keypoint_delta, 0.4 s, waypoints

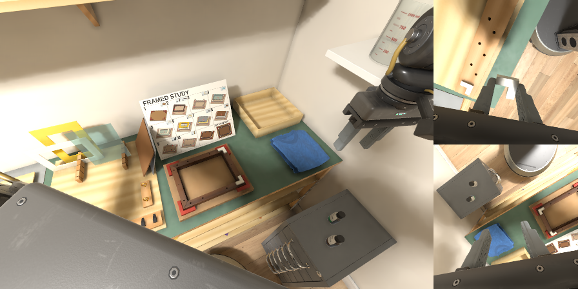R 296 306 243, 0 100 0, -100 0 -8, 50. L -479 630 44, 0 100 0, 57 0 -82, 34. Base. Head 20 52. Camera 768, 0 79 62, 100 0 0

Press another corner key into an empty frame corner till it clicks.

R500500501 L555493573489500537513500464 B500500500 E500500
